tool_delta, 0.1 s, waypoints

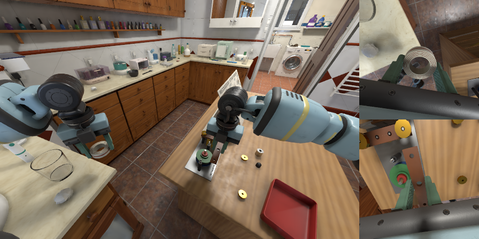R 153 375 306, 0 100 0, 87 0 -49, 23. L -268 326 260, 1 100 -1, 86 -1 51, 56. Base. Head 9 37. Camera 487, 0 60 80, 100 0 0

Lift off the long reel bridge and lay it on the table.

R506562552500500501490 L500500500500500499492 B500499500 E501499
